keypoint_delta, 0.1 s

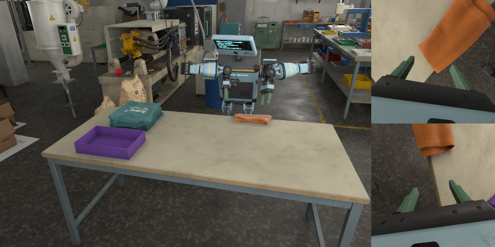R 284 679 1862, -6 86 -51, -23 -51 -83, 76. L 534 668 1721, -16 89 -43, -16 41 90, 89. Base. Camera 788, -1 43 90, 100 3 0

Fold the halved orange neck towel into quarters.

R527510492496497488498489494 L511512517509498483484487496 B500500500
